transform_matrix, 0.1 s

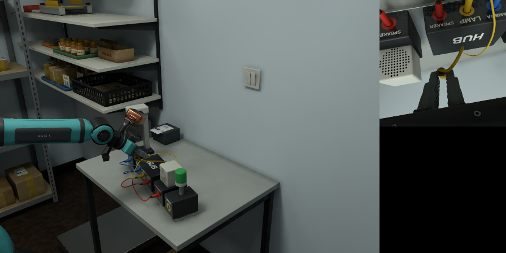R 551 -186 187, 71 -23 -67, 31 95 0, 13. Base. Camera -305 -1092 816, 73 57 -38, 61 -79 -2
matrix: -0.635 0.310 0.708 0.551 0.207 0.951 -0.230 -0.186 -0.744 0.000 -0.668 0.187; gripper: 0.013
base: 0.000 0.000 0.000

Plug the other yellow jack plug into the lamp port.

matrix: -0.640 0.304 0.705 0.486 0.205 0.953 -0.224 -0.198 -0.740 0.001 -0.672 0.157; gripper: 0.000
